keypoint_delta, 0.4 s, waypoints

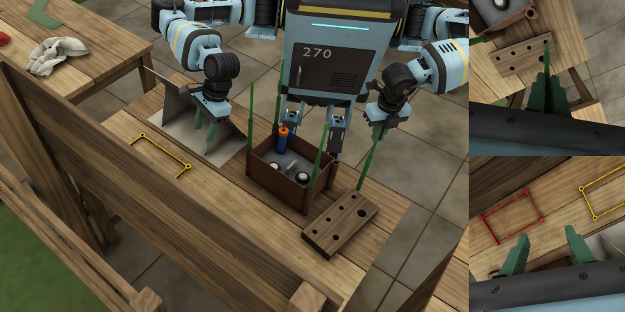R -87 801 776, -26 95 -17, -57 -1 82, 53. L 422 844 797, 2 100 0, 98 -2 18, 8. Base. Camera 1195, 0 76 65, 100 0 0

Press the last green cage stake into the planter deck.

R500500500 L462414532496500498511500503 B500500500
